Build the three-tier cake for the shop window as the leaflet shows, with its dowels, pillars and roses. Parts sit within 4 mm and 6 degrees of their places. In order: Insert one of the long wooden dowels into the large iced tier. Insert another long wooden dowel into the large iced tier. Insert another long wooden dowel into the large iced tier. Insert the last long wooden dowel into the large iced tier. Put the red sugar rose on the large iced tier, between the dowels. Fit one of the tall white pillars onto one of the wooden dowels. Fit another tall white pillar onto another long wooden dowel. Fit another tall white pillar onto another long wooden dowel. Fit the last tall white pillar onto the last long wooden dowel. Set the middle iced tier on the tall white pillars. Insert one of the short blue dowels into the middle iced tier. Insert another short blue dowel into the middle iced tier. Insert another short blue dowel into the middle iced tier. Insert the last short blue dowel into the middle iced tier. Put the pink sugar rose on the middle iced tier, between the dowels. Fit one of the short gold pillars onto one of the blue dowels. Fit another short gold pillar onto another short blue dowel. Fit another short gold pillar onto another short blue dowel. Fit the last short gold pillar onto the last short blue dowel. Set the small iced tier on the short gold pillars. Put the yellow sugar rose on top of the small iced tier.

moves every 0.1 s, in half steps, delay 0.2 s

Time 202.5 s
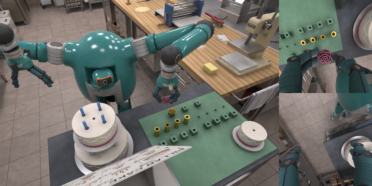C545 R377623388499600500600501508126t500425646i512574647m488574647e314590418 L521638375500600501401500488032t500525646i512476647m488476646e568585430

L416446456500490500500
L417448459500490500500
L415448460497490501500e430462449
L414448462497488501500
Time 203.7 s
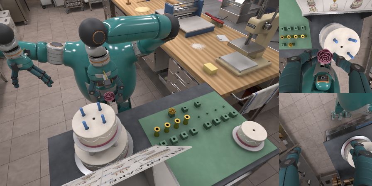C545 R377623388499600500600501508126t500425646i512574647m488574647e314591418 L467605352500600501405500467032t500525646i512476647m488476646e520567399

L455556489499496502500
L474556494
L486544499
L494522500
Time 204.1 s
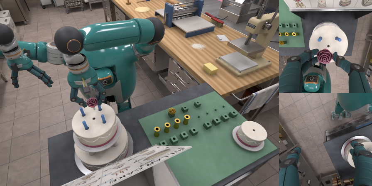C545 R377623387499600500600501508126t500425646i512574647m488574647e314590418 L453611348500600500407500464031t500524646i512475647m488476647e509569394

hold
hold
L500504494503498499500
L500508489506498496500
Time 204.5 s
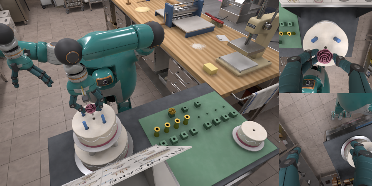C545 R377623388499600500600501508126t500425646i512574647m488574647e314590418 L451617348500600500407500463031t500524646i512475647m488476647e509571393

L499514491
L499516497
L502518501
L502518501
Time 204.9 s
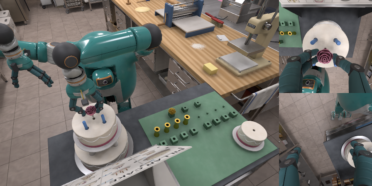C545 R377623387499600500600501508126t500425646i512574647m488574647e314590418 L450619346501600503407503463031t500524646i512475647m488476647e507573391

L500526500
L498532499
L500526500e505502498
L500516500
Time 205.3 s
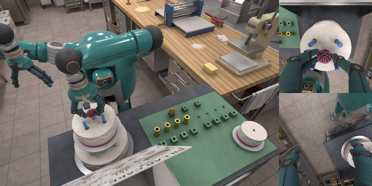C545 R377623388499600500600501508126t500425646i512574647m488574647e314590418 L451624347502600503407503462031t500524646i512475647m488476647e508575390

L500508500
hold
hold
hold
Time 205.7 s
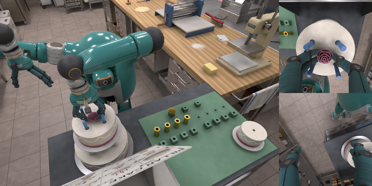C545 R377623388499600500600501508126t500425646i512574647m488574647e314591418 L451627347501600503407502462031t500524646i512475647m488476647e509574390

Lt500495499i500505499m500504499
L500496500t500501500i500501500m500501500
L500488500t500501500i500498500m500498500
L500478500500502500500t500502500i500497500m500497500
L502464501t500503500i500496500m500496500
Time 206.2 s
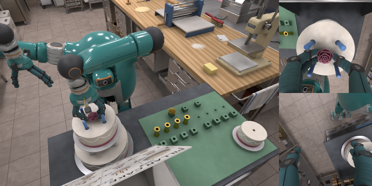C545 R377623387499600500600501508126t500425646i512574647m488574647e314591418 L451626347501600503407503462034t500526646i512475647m488475647e509574390

L506452500500504500500t500504500i500496500m500496500
L524446505500508500500
L543450511500514500500i500499500m500499500
L570466519500520500500
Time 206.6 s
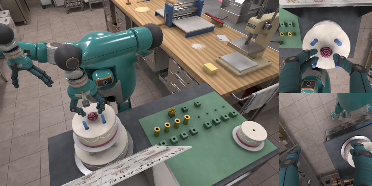C545 R377623388499600500600501508126t500425646i512574647m488574647e314591418 L452618347501600503406502465041t500529646i512470647m488471647e508572392

L589486525500524500500i500501499
L594510524500526500500e590504529
L585528523502526501500e585512530
L579548523502528501500t500500499
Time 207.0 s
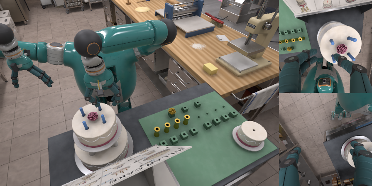C545 R377623388499600500600501508126t500425646i512574647m488574647e314591418 L471613352502600502402502483043t500530646i512471647m488471647e525570398

L576568520502532501500
L570572519499534502500
L564578519499532502500
L562586518500532500500
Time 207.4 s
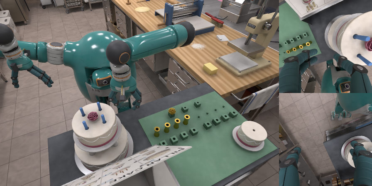C545 R377623387499600500600500508126t500425646i512574647m488574647e314591418 L487626356501600501400501506042t500530645i512471646m488471647e543577403

L558584517500534500500e554538526
L558586517500534500500e551536529
L558584517500530500500e546536529
L558586517499528502500e544538530
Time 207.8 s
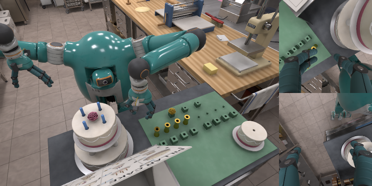C545 R377623387499600500600500508126t500425646i512574647m488574647e314591418 L501645360501600501405500531042t500530645i512471646m488471647e556586409

L556586516499526502500
L552584514500524500500
L544578513500520500500
L530564510500512500500
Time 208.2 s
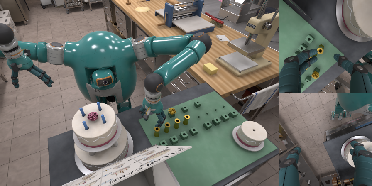C545 R377623388499600500600501508126t500425646i512574647m488574647e314591418 L512662363500600500412500548042t500530645i512471646m488471647e563593414

L516544504
L506522502500502500500
hold
L500500500
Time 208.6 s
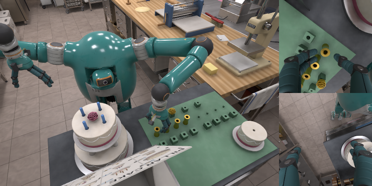C545 R377623388499600500600501508126t500425646i512574647m488574647e314591418 L518675364500600500416500555042t500530645i512471646m488471647e567599417

hold
L498502499t500496500i500504500m500505499
L499516497499498502500
L499530497t500496500i500504500m500505500
L499536497t500496500i500504500m500504500
L501532498t500496500i500504500m500504500
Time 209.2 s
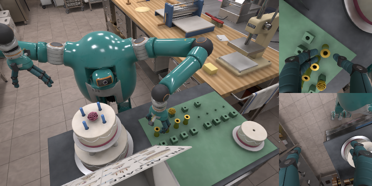C545 R377623388499600500600501508126t500425646i512574647m488574647e314591418 L517676364500600500416500554037t500528645i512473646m488474646e567600417

L500520500t500496500i500504500m500505500e497500497
L500506500t500496500i500504500m500504500
Lt500496500i500504500m500504500
Lt500496500i500504500m500505500
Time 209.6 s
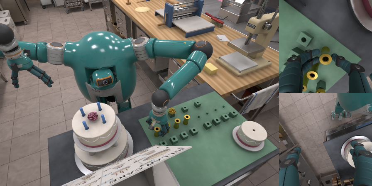C545 R377623388499600500600501508126t500425646i512574647m488574647e314590418 L517683364500600500416500554026t500523645i512478646m488480646e567601415

Lt500496500i500504500
Lt500501500i500504500m500499500
Li500504500m500499500
Lt500498499i500499500m500502499
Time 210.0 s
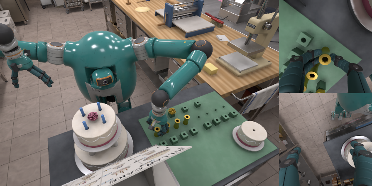C545 R377623387499600500600501508126t500425646i512574647m488574647e314590418 L517683364499600500416500554020t500520646i512483646m488482647e567601415

Lt500493498i500501499m500505499
Lt500492498i500502499m500506499
Li500504499
Lt500494498i500505498m500507498
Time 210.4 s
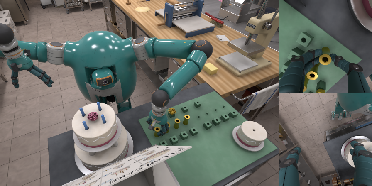C545 R377623388499600500600501508126t500425646i512574647m488574647e314590418 L517683364500600500416500554019t500519645i512483646m488482647e567601415

Lt500493498
Li500505498m500508497
hold
L500498500
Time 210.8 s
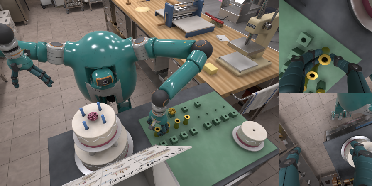C545 R377623388499600500600501508126t500425646i512574647m488574647e314590418 L517683364500600500416500554018t500518645i512484646m488483647e567601415

L500484500t500492498
L496464499t500492497i500505499
L485440494t500491497
L472422489
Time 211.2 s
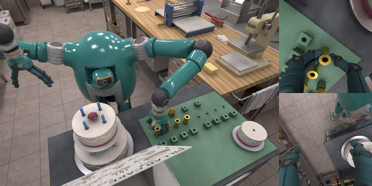C545 R377623387499600500600501508126t500425646i512574647m488574647e314590418 L517681364500600500416500554018t500519645i512484646m488483647e567601415

L459414484i500506498m500508497
L451412478
L447410477e462462470
L446412479e458458470
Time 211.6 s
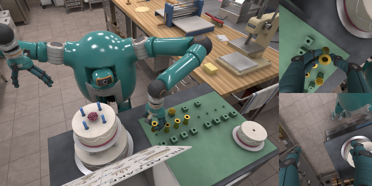C545 R377623388499600500600501508126t500425646i512574647m488574647e314590418 L510663361499600500416500554017t500518645i512484646m488483647e562594412

L446412479499500497500t500490496m500509497
L446412479i500506498
L444412478500498500500
L445414476i500507498
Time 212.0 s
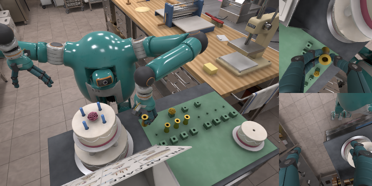C545 R377623387499600500600501508126t500425646i512574647m488574647e314591418 L500645357500600500416500554017t500518645i512484646m488483646e555587407

L445414476
L444412478e433460478
L441412476e426458481
L439418476
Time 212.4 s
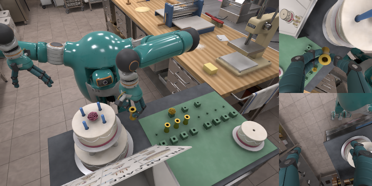C545 R377623387499600500600501508126t500425646i512574647m488574647e314591418 L486623352500600500416500554017t500518645i512485646m488483646e539578400

L437428475
L436440472
L426460469
L413478465498500499500
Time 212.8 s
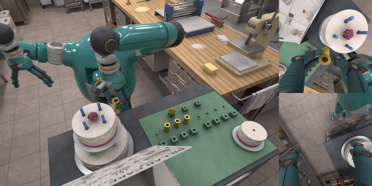C545 R377623388499600500600501508126t500425646i512574647m488574647e314591418 L474608347499600500416499554017t500518645i512485646m488483646e525572396

L411494465
L416500469
L437512475
L464520483498500499500
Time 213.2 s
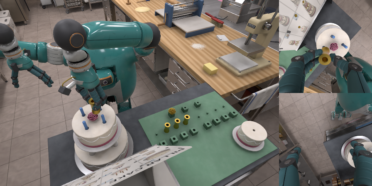C545 R377623387499600500600501508126t500425646i512574647m488574647e314591418 L454602339500600500416500554017t500518645i512485646m488483646e496573391

L486516492
hold
hold
hold
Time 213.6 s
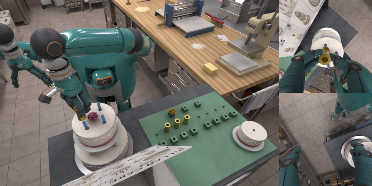C545 R377623387499600500600501508126t500425646i512574647m488574647e314591418 L446605336500600500416500554017t500518645i512485646m488483646e490575390

L497508497
L498516495501500498500
L499520497
L500522500
